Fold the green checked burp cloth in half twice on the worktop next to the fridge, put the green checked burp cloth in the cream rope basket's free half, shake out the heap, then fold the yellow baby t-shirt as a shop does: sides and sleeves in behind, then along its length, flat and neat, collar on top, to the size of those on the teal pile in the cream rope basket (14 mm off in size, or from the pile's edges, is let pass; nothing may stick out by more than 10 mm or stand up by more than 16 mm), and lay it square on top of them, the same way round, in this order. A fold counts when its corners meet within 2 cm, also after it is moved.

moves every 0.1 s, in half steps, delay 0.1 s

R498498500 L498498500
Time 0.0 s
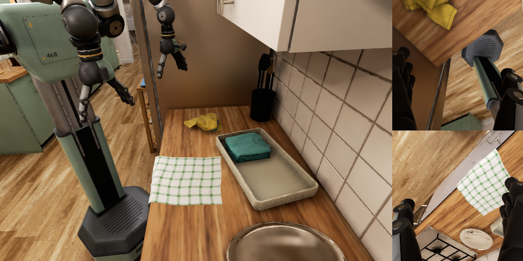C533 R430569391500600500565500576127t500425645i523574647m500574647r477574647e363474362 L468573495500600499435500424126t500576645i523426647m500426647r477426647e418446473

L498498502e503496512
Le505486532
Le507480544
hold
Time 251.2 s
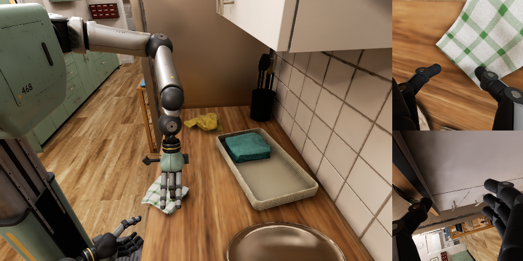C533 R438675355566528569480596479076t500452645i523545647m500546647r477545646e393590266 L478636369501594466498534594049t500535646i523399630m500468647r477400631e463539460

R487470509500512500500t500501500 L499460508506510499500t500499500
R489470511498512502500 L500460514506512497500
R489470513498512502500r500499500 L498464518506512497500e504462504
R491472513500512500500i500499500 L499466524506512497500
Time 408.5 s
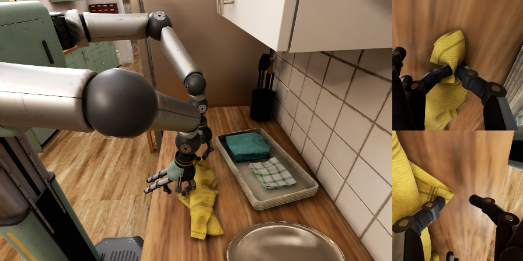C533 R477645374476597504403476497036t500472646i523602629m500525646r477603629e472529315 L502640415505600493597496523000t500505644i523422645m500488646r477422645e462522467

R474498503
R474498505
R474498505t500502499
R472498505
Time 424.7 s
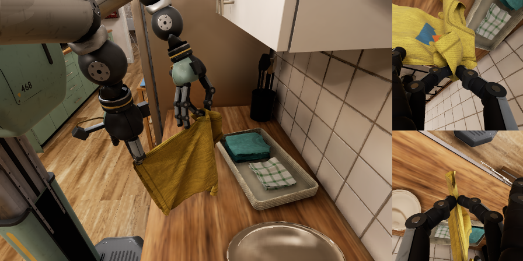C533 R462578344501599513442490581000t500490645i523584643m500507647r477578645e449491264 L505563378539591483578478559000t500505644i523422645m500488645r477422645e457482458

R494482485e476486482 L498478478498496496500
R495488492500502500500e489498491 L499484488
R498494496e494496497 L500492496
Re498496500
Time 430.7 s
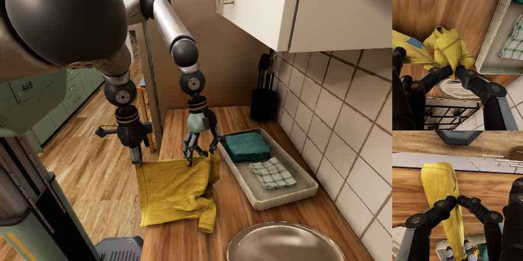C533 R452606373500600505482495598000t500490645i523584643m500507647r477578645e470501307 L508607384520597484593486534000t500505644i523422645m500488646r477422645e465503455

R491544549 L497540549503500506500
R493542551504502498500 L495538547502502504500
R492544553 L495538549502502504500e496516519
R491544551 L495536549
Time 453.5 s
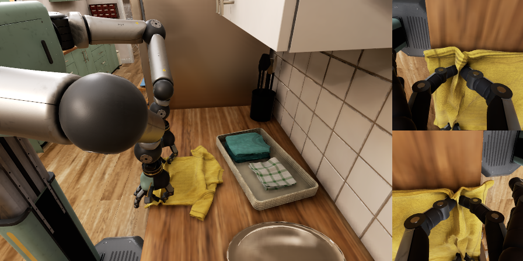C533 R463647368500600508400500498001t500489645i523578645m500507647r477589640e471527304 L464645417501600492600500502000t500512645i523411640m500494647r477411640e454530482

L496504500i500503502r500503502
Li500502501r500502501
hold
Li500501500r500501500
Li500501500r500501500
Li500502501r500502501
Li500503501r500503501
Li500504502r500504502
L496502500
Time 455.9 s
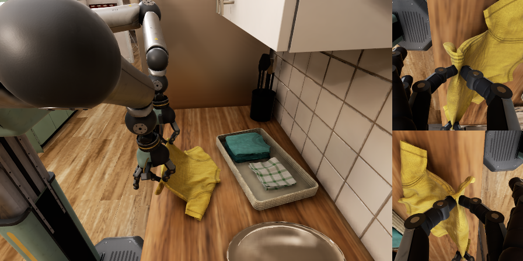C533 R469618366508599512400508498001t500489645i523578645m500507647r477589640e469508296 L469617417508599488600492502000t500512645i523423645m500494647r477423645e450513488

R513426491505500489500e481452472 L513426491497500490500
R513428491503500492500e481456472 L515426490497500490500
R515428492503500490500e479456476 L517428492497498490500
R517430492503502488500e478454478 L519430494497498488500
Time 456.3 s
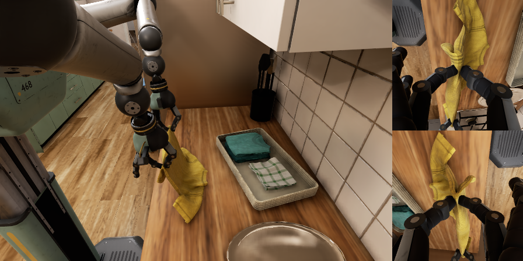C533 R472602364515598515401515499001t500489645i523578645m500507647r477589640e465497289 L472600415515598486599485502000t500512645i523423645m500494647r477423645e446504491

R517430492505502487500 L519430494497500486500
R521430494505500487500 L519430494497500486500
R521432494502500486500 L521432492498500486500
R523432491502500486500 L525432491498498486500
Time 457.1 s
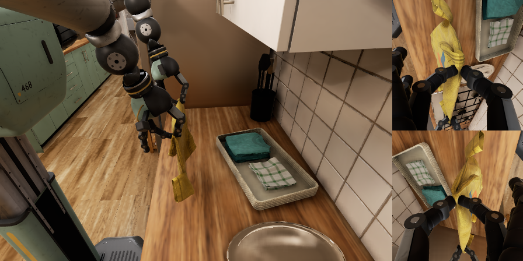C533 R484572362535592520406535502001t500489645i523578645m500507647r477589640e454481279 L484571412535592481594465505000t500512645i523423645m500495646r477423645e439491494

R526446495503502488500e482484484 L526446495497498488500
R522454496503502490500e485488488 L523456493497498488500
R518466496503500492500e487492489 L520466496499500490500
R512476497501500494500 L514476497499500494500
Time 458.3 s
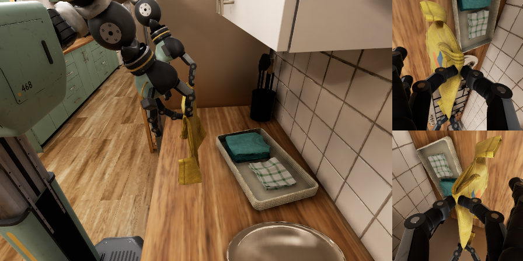C533 R491559360545587522411545503001t500489645i523578645m500507647r477589640e448475274 L492557411545587480589455506000t500513645i523423645m500495646r477423645e436485494

hold
R498498500
hold
hold
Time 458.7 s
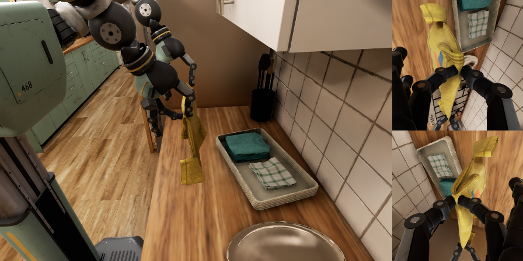C533 R491559361545587522411545503001t500489645i523578645m500507647r477589640e448475275 L492557411545587480589455506000t500513645i523423645m500495646r477423645e436485494

hold
hold
hold
hold
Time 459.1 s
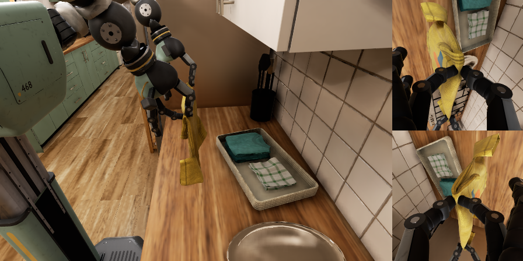C533 R491559361545587522411545503001t500489645i523578645m500507647r477589640e448475275 L492557411545587480589455506000t500513645i523423645m500495646r477423645e436485494

hold
hold
hold
hold
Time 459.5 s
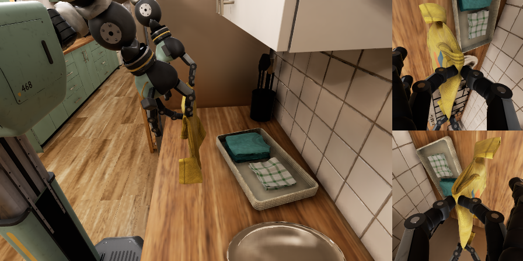C533 R491559361545587522411545503001t500489645i523578645m500507647r477589640e448475275 L492557411545587480589455506000t500513645i523423645m500495646r477423645e436485494

hold
hold
hold
hold
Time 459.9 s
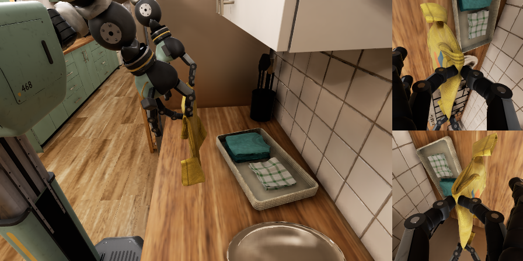C533 R491559361545587522411545503001t500489645i523578645m500507647r477589640e448475275 L492557411545587480589455506000t500513645i523423645m500495646r477423645e436485494

hold
hold
R468470497 L468470499e482480504
R439442497 L439440499e467462508
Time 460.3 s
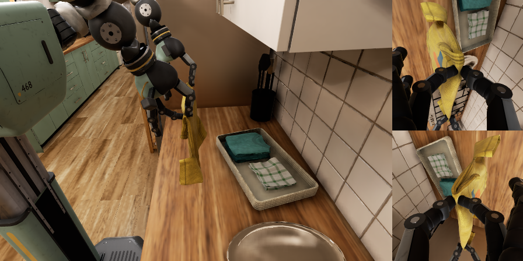C533 R491559361544587522411545504001t500489645i523578645m500507647r477589640e448475275 L491557411545587480589455506000t500513645i523423645m500495646r477423645e436485494

R421428496 L423424498e459458509
R439446499 L441444498
R547538503 L546540499
R656632509e589592527 L653636500498500502500e588580474
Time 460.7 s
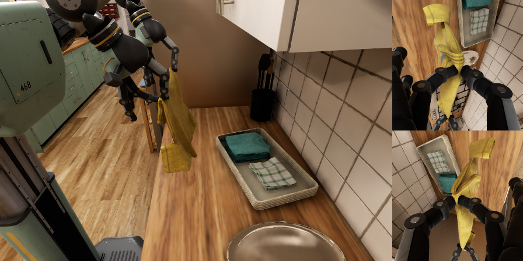C533 R478547361546586523411546503001t500489645i523578645m500507647r477589640e440467273 L479545411546586479588454506000t500513645i523423645m500495646r477423645e428478496

R655630501 L651634506
R568550495 L565552507
R425426496 L425424498
R316336494e413402475 L320332493e416416523
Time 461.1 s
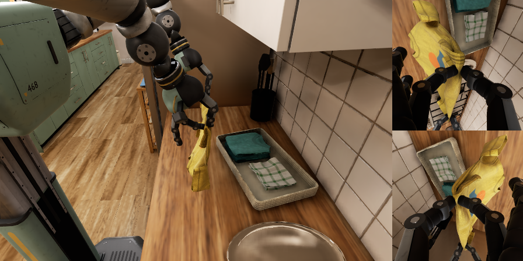C533 R503566361543588522410543504001t500489645i523578645m500507647r477589640e452480276 L503564411543588479590457507000t500513645i523423645m500495646r477423645e440489492

R338364491e426422484 L341362497
R437454495498500498500 L436452501
R589576504 L586576499
R694662509501500506500e598602528 L693666499e595586470
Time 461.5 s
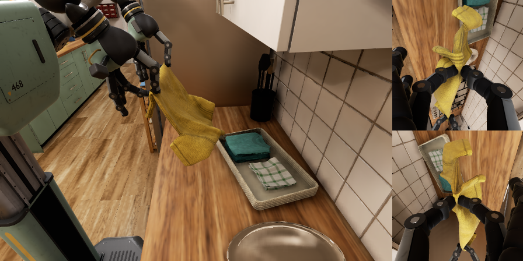C533 R475544361547585523412548503001t500489645i523578645m500507647r477589640e439466273 L476542411548585479588453506000t500513645i523423645m500495646r477423645e427477496

R663640502 L661644505
R568562497 L567564505502500500500
hold
R452474499 L451474497
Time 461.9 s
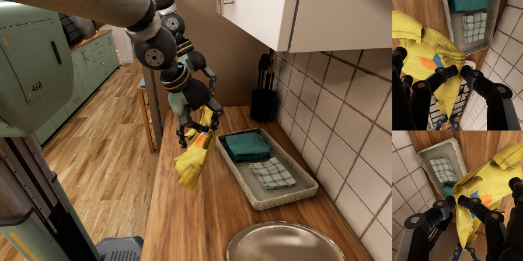C533 R507569361543588522410543503001t500489645i523578645m500507647r477589640e453481276 L507568411543588480590457506000t500513645i523423645m500495646r477423645e441490492

R452472499500500496500 L452470499
R466474498 L466474500
R476476499 L476476499
R476476499 L476476499
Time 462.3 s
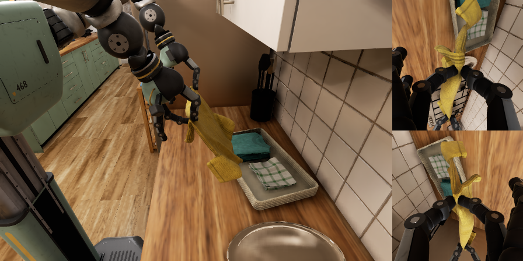C533 R494562361545586522411546503001t500489645i523578645m500507647r477589640e450479275 L494560411546586480589454506000t500513645i523423645m500495646r477423645e438488493

R476480499 L476480499
R480488498
hold
hold
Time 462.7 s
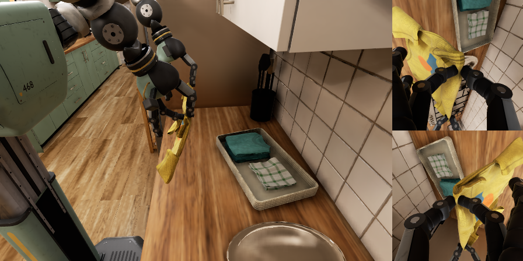C533 R491559361545587522411545503001t500489645i523578645m500507647r477589640e448476274 L492558411545587480589455506000t500513645i523423645m500495646r477423645e436485494

hold
hold
L502500498
R502500500 L502498498
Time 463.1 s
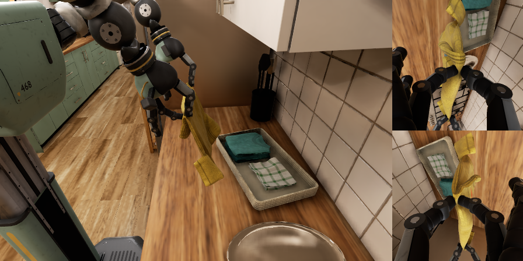C533 R491559361545587522411545503001t500489645i523578645m500507647r477589640e448476275 L492558411545587480589455506000t500513645i523423645m500495646r477423645e436485494

hold
hold
hold
hold
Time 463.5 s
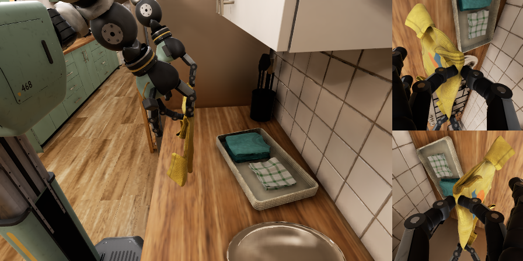C533 R492559361545587522411545503001t500489645i523578645m500507647r477589640e449476275 L492557411545587480589455506000t500513645i523423645m500495646r477423645e436485494

hold
hold
hold
L498498498
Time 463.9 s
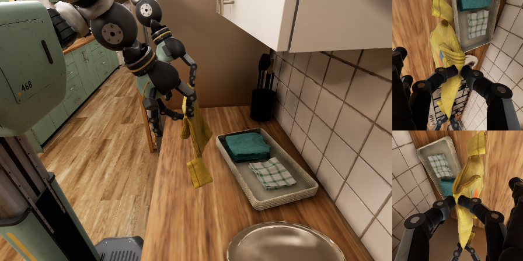C533 R492559361545587522411545503001t500489645i523578645m500507647r477589640e449476275 L492558411545587480589455506000t500513645i523423645m500495646r477423645e436485494

hold
hold
hold
hold
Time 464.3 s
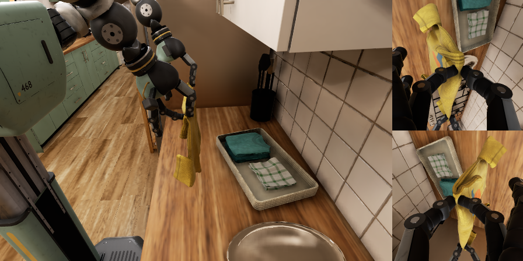C533 R492559361545587522411545503001t500489645i523578645m500507647r477589640e449476275 L492557411545587480589455506000t500513645i523423645m500495646r477423645e436485494

hold
hold
hold
hold
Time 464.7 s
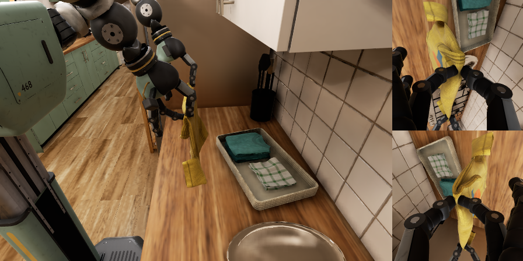C533 R492559361545587522411545503001t500489645i523578645m500507647r477589640e449476275 L492557411545587480589455506000t500513645i523423645m500495646r477423645e436485494

hold
hold
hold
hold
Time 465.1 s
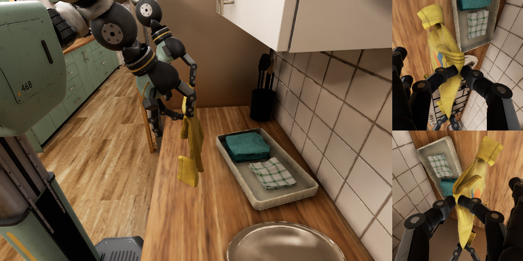C533 R492559361545587522411545503001t500489645i523578645m500507647r477589640e449476275 L492557411545587480589455506000t500513645i523423645m500495646r477423645e436485494

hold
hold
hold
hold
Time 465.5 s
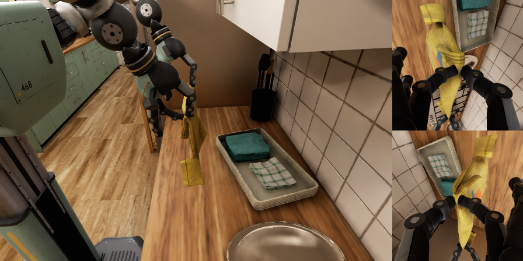C533 R492559361545587522411545503001t500489645i523578645m500507647r477589640e449476275 L492557411545587480589455506000t500513645i523423645m500495646r477423645e436485494

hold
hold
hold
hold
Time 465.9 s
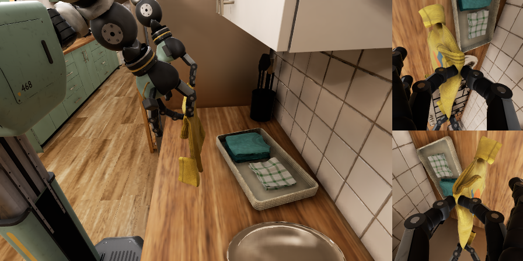C533 R492559361545587522411545503001t500489645i523578645m500507647r477589640e449476275 L492557411545587480589455506000t500513645i523423645m500495646r477423645e436485494

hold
R494498499 L492500499500500502500
R488498499498500502500 L486500500
R480500498498500504500 L480500498500500504500
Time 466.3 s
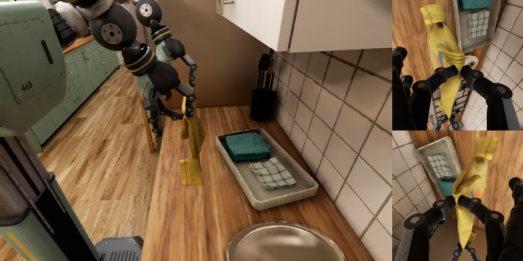C533 R491559361544587522411545503001t500489645i523578645m500507647r477589640e449476275 L491558411545587480589456506000t500513645i523423645m500495646r477423645e436485494

R472502499497500506500 L474500499503500508500
R466506498497500508500e499490508 L466504500503500510500
R462508498495500511500 L462508498503500510500
R460512498495500513500 L460512498503500512500e501490492
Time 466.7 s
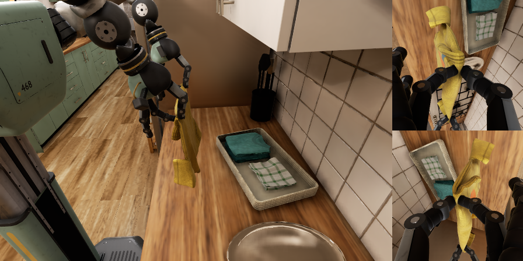C533 R485560360540590520408540502001t500489645i523578645m500507647r477589640e448474276 L486559411540590481592461506000t500513645i523423645m500495646r477423645e436484493

R460514498496500515500 L458514499503500514500
R462516498495500513500 L462514498503500514500
R464518498495500513500 L463516496505500513500
R466520498495500513500 L466520498505500513500
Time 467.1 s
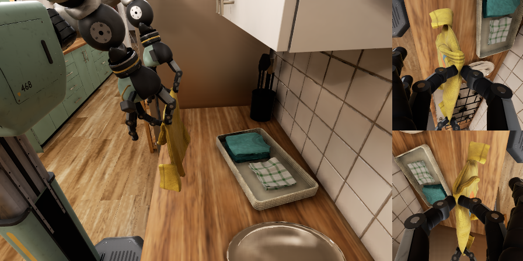C533 R477564360531594517405531501001t500489645i523578645m500507647r477589640e449474278 L477562411531594484595470505000t500513645i523423645m500495646r477423645e436483492

R466522498496500515500 L464522498503500514500
R466526498496498515500 L466524498501500512500
R466530500497498512500 L466528500501502512500
R468534499497500512500 L468534499503502514500
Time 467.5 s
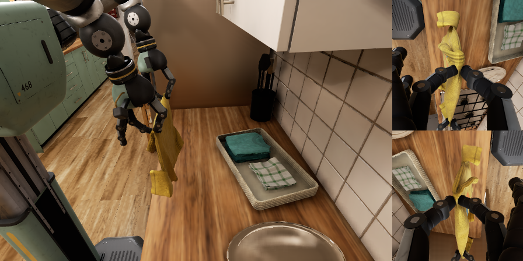C533 R471569360522596515402522500001t500489645i523578645m500507647r477589640e451475280 L471567410523596486597477504000t500512645i523423645m500494647r477423645e439484490

R476534499497500512500e515516510 L476536499503500514500
R488538499497500510500e517518512 L488538497503500512500
R500538500499500508500e517522512 L500538498501500508500
R512542501499500506500 L512542501501500506500
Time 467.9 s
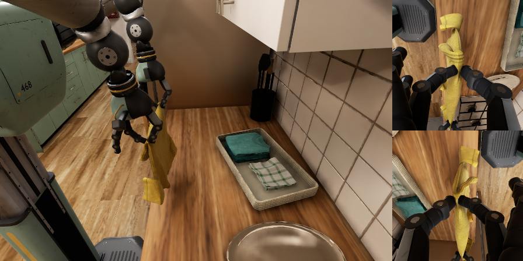C533 R466578360513598512401513499001t500489645i523578645m500507647r477589640e455479282 L466576410513598488599488503000t500512645i523423645m500494647r477423645e442487488

R524544501498500504500 L522544502500500504500
R532544501498500504500 L532546501500500504500
R534544500500500504500 L536546498500500504500e522522483
R536544500 L534546498
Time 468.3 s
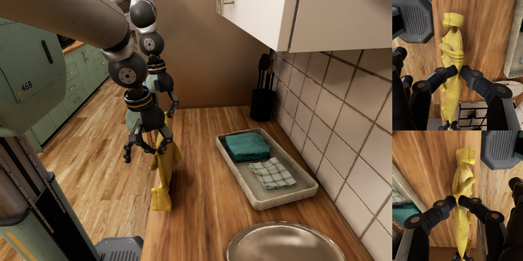C533 R472588360509599511400509499001t500489645i523578645m500507647r477589640e459485285 L472586411509599488600492503000t500512645i523423645m500494647r477423645e447493487

R534542500 L534542498
R534542500500500500500 L534542500
R536544502 L536542502
R540542502 L538542502
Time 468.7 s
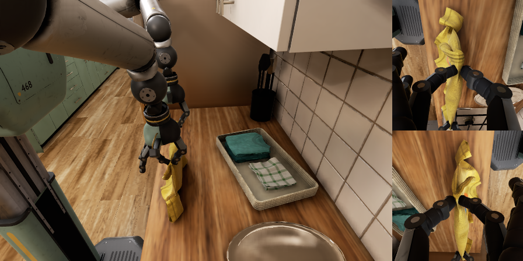C533 R480598360508599511400508499001t500489645i523578645m500507647r477589640e463492286 L480596410508599489600492503000t500512645i523423645m500494647r477423645e451498483

R542542501 L542542499
R542540501e512522517 L542542499
R542540499 L542540499
R544536501 L542538499
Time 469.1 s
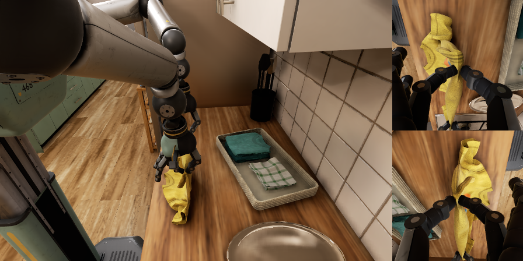C533 R490607361508599511400508499001t500489645i523578645m500507647r477589640e466498290 L490606411508599489600492503000t500512645i523423645m500494647r477423645e454504480

R542534501 L540536502
R542536501502500498500 L542536499e517518474
R542536501 L542534499500500496500
R544532499502500496500 L542532499
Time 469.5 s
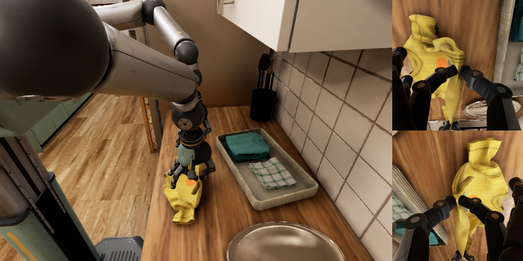C533 R500616361508599511400508499001t500489645i523578645m500507647r477589640e468504293 L500614411508599489600492503000t500512645i523423645m500494647r477423645e458509476

R542530501 L542532501500500496500
R542530501 L542530499
R542530501502500496500 L542530501500500496500
R542526501 L542526499
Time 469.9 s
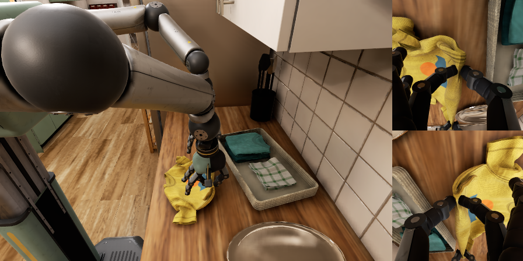C533 R510623361509599512400510499001t500489645i523578645m500507647r477589640e470510297 L510621411510599488599490503000t500512645i523423645m500494647r477423645e461514471

R540522500 L538524500
R532518501500500498500 L532518501500500498500
R524514499 L524514501
R516508500502500498500 L516508500500500496500
